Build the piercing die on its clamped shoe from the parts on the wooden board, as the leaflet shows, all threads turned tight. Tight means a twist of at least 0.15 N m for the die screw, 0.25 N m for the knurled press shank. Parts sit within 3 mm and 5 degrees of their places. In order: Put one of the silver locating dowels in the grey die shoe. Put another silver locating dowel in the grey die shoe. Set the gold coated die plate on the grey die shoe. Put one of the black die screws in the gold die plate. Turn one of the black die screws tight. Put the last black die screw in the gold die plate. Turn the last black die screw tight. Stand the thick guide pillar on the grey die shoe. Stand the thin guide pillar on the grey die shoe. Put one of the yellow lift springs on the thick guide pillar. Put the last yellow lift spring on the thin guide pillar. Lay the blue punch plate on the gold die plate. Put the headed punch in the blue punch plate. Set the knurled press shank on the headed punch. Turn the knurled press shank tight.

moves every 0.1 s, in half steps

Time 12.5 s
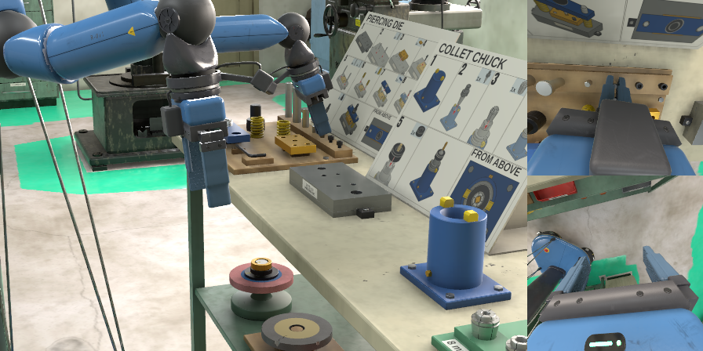C517 R480588522511599494530491405094e406544565 L531612711532595507521500402009e434550689

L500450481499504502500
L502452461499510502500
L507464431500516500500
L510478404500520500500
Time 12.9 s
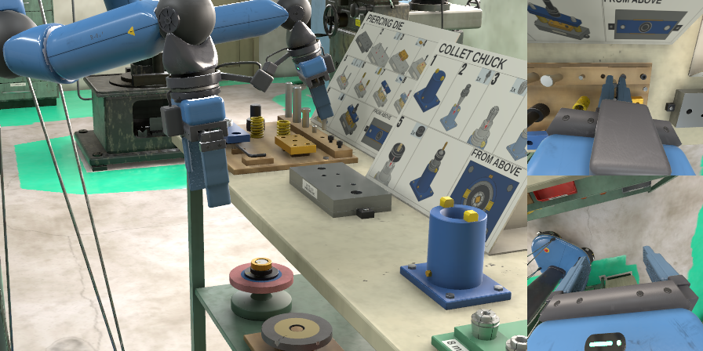C517 R480587522511599494530491405094e406544565 L531602702532595505514500401009e434550688

L513488392500524500500
L512496389500524500500
L509502389498524499500
L511506391498524499500
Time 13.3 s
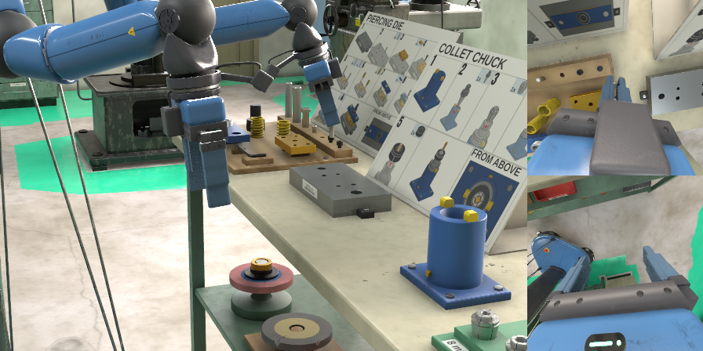C517 R480588522511599494530491405094e406544565 L533601677532595499496501400008e435550683

L511506391500524500500
L511504391499524502500
L511506391497526501500
L511506391498526499500
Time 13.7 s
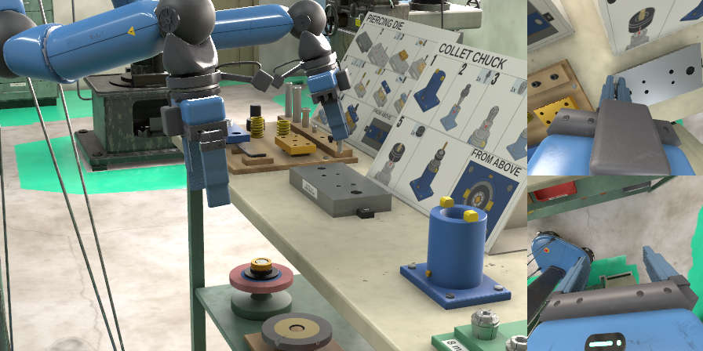C517 R480588522511599494530491405094e406544565 L536602653531595493477500403008e440548677

L510504397500522500500
L509504406500520500500
L507506419498518499500
L506506432498516499500
